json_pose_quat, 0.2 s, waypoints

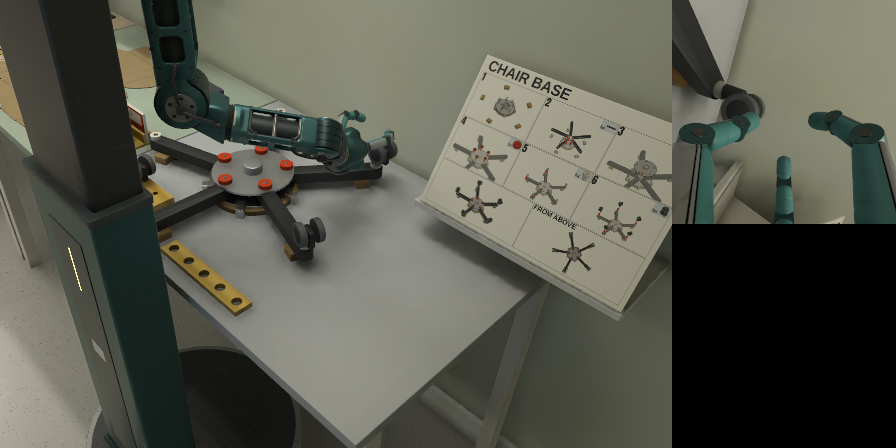R 484 -84 942, 96 24 -14, 18 -17 97, 62, tips 0 -39 152, 34 20 152, -34 20 152. Base. Camera -444 -884 1640, 57 55 -61, 71 -70 4
{"arm": {"position": [0.484, -0.084, 0.942], "rotation": [0.348, 0.524, 0.542, 0.558], "gripper": 0.062, "thumb": [0.000, -0.039, 0.152], "index": [0.034, 0.020, 0.152], "middle": [-0.034, 0.020, 0.152]}, "base": [0.000, 0.000, 0.000]}

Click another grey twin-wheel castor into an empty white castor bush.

{"arm": {"position": [0.494, -0.084, 0.946], "rotation": [0.258, 0.513, 0.642, 0.509], "middle": [-0.034, 0.020, 0.153]}}
